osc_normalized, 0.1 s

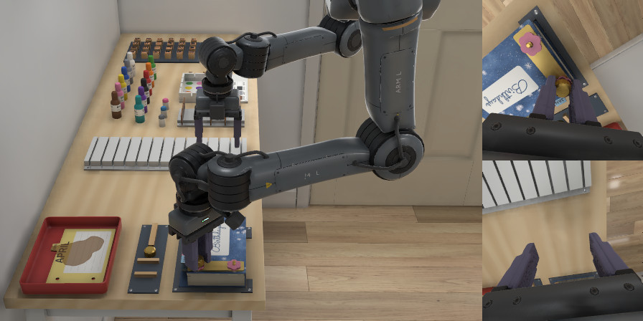R 296 -84 123, 0 1 -100, -100 0 0, 75. L 320 258 62, 0 0 -100, 70 71 0, 23. Base. Camera 232 1183 872, 1 -84 -54, -100 -1 1

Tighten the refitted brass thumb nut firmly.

[0.000, 0.000, 0.000, 0.000, 0.000, 0.000, -0.60, 0.000, 0.000, 0.000, -0.007, 0.002, -0.363, 1.00, 0.000, 0.000, 0.000]
